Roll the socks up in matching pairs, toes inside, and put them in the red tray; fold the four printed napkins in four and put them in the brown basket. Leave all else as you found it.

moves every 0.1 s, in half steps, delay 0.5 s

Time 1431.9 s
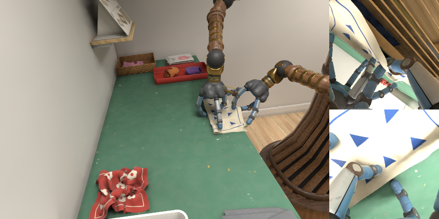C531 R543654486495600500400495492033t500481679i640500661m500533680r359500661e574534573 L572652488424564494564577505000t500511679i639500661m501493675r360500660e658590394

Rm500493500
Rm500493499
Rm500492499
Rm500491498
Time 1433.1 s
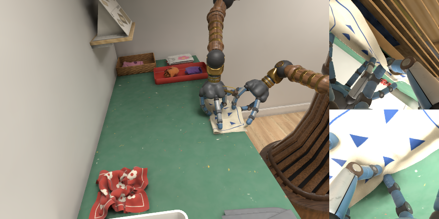C531 R543654486495600500400495492008t500481679i640500661m500508678r359500661e574534573 L572652488424564494564577505000t500511679i639500661m501493675r360500660e658590394

hold
hold
L504498502
hold
hold
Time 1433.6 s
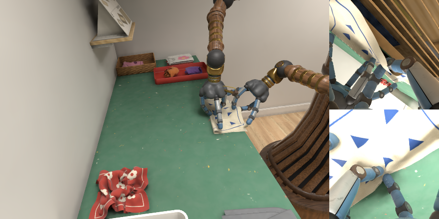C531 R543654486495600500400495492001t500488680i640500661m500508678r359500661e574534573 L572652488424564494564577505000t500511679i639500661m501493675r360500660e658590394

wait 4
Rt500506496m500492495
hold
hold
Rm500493495
hold
Rm500492495
Rm500492494
hold
hold
R498488500500500496500m500492494 L502488500500500498500
R494474498501500488500m500492495 L500480500500500496500
R492468499501500486500 L498476500500500494500
R494470498501500486500 L496476500500500494500
R494470498501500486500 L498476502502500494500
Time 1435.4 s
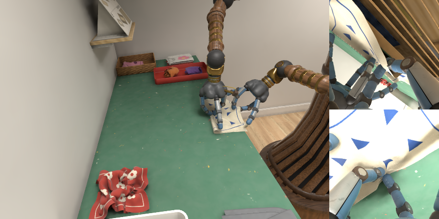C531 R543655486495600500400495492000t500489679i640500661m500507676r359500661e574534573 L572652488424564494564577505000t500511679i639500661m501493675r360500660e658590394

R494470498501500484500e493488480 L498476502502498494500
R494470500501500484500 L498476500500498496500
R494472498501500486500 L500478500500500496500
R498482498501500492500 L500486500
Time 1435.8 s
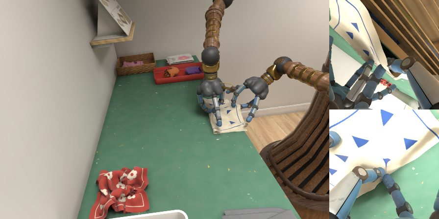C531 R541649486505600500400505492000t500489679i640500661m500507675r359500661e573532572 L572647488426567494567574505000t500511679i639500661m501493675r360500660e657590394

hold
hold
hold
hold
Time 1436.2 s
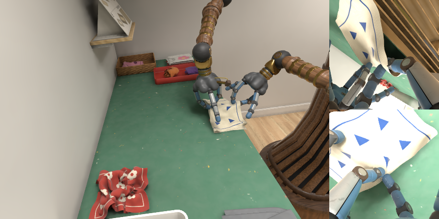C531 R540643485516599501402516492000t500489679i640500661m500507675r359500661e572530570 L571643488429570494570571506000t500511679i639500661m501493675r360500660e657590395

R496484500500500498500 L496484500
R490470499 L492470499
R488464497500500498500 L490464497
R488466497502500498500 L490464495
R488466497502500496500 L490464497
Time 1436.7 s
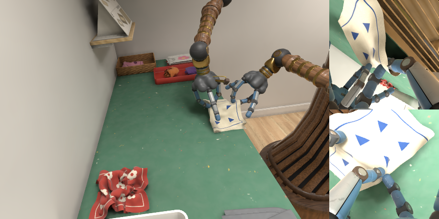C531 R540642485517599501402517492000t500489679i640500661m500507675r359500661e572530569 L571642488429570494570571506000t500511679i639500661m501493675r360500660e657590395

R488466495e493482486 L490466495
R487466489500500498500e493482482 L489466491
R487464481500500496500e494486474 L487464483
R487464479e492488464 L487464479
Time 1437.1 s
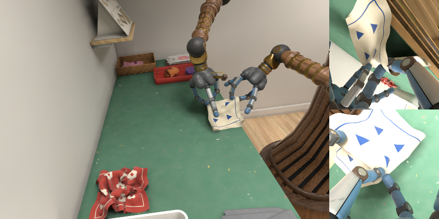C531 R537635485519598502402519492000t500489679i640500661m500507675r359500661e571527569 L569635487429571494570571506000t500511679i639500661m501493675r360500660e657590395

R487464479502500498500 L486466477
R485466479500500498500 L487464479
R487466481500500496500 L489464481
R487464481500500496500 L489464481e502498496
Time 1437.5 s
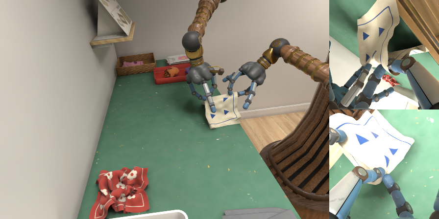C531 R534628482522598502403522492000t500489679i640500661m500507675r359500661e569523565 L566628485429571494570571506000t500511679i639500661m501493675r360500660e656590394

R487466479 L489468479
R490470469 L492472470
R495476460502500500500 L495476460
R497480456 L497478454
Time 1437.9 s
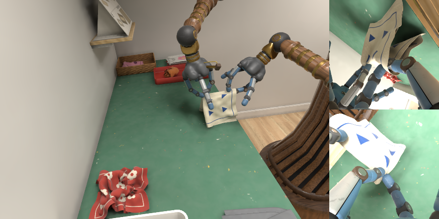C531 R531620477524597502403524492000t500489679i640500661m500507675r359500661e568520560 L562620480429571494570571506000t500511679i639500661m501493675r360500660e655588391

R497478454e502488444 L499478454
R497478456e502486444 L499480456
R497478456e506492445 L497480456
R497480456e511496447 L497480458
